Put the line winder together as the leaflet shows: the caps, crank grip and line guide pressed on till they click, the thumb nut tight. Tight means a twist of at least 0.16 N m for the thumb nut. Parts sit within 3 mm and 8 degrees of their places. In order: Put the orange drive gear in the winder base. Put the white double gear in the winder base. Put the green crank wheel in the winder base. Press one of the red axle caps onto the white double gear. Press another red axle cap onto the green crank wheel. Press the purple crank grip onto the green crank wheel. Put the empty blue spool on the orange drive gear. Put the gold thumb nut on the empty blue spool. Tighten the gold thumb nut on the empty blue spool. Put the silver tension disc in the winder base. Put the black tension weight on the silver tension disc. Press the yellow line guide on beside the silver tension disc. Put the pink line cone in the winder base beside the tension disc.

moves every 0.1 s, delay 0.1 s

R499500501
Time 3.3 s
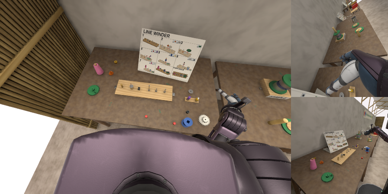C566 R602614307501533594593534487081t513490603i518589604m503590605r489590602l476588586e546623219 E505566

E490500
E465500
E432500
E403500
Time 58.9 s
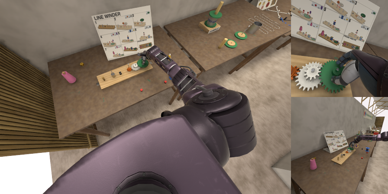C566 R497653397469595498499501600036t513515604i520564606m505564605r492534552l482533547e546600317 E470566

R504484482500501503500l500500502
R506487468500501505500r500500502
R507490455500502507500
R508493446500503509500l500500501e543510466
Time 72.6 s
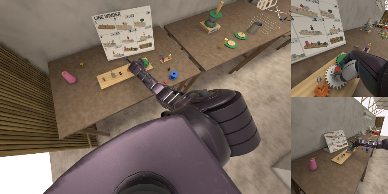C566 R482654388459583537566500575006t513528604i513554606m506538553r491536547l482535543e527614301 E470566

Rt500493500i501505500m500500502r500500501l500500501
Rt500493500i500505499m500499506r500497503l501497503
Rm500498506r500499504l500499504
R500495499t499498500i499500500m500499506r500499503l501498503
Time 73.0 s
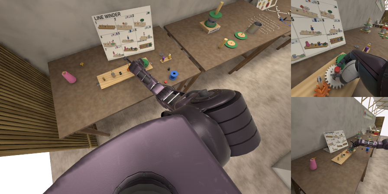C566 R482654389458583537566500575015t513521604i513559605m506537556r492534549l482534544e527614301 E470566

R501487498m500500504r500500505l500500504
R508482493501501500500
R519483486501502501500r500500504l500500503
R531487478501504501500m500500501
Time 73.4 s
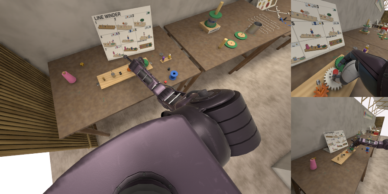C566 R484649387459583538567499574015t512520604i513559605m506536561r492534554l482533549e529615300 E470566

R540489472501505502500r500500501
R545491468501507501500e541510471
R548493466501507501500
R548496466501508501500
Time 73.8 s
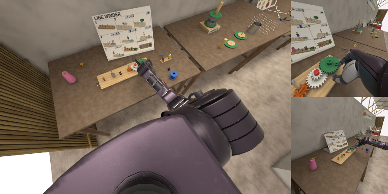C566 R500645377460581542572500569015t512520604i513559605m506536562r492534555l482533550e541619291 E470566

R549499467501508501500
R548501467501509500500
R549503467500509499500e523502457
R548505467499509499500
